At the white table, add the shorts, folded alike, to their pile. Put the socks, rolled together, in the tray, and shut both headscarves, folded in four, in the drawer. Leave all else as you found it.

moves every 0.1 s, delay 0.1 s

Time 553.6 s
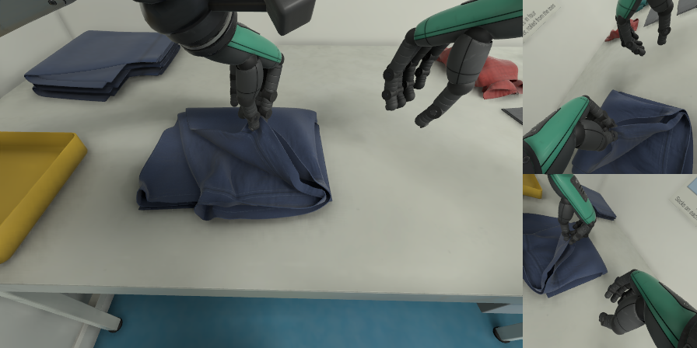C548 R549542317500600500451500587026t514526625i520567625m504567626r487568621l472570609e624516242 L500551322500600500442500418000t515460625i521449626m504450625r488453622l472451609e408528279 E500526

L491500487e488497492
L488499485
L487499483
L487500482
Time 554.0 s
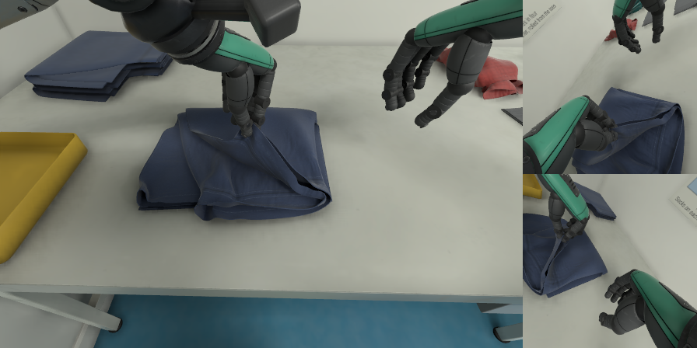C548 R549542317500600500451500587026t514526625i520567625m504567626r487568621l472570609e624516242 L497551318500600500442500418000t515460625i521449626m504450625r488453622l472451609e404527276 E500526

L488501482
L488503483501500500500
L488506484503500500500
L488509484504500500500
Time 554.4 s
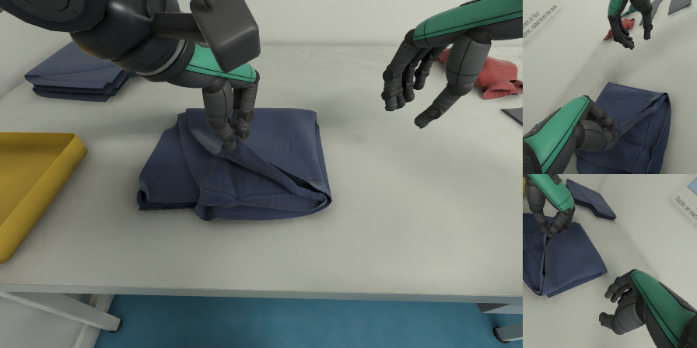C548 R549542317500600500451500587026t514526625i520567625m504567626r487568621l472570609e624516242 L492551311500600501442501418000t515460625i521449626m504450625r488453622l472451609e398528272 E500526

L488511484504500500500
L489511484504500500500
L490512485503500500500
L491513487502500500500
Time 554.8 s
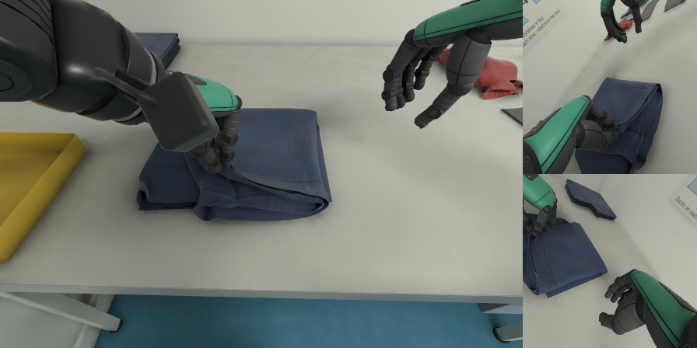C548 R549542317500600500451500587026t514526625i520567625m504567626r487568621l472570609e624516242 L487556305500600507442506419000t515460625i521449626m504450625r488453622l472451609e392530266 E500526

L494513491
L496510494
L498506497
L499502498
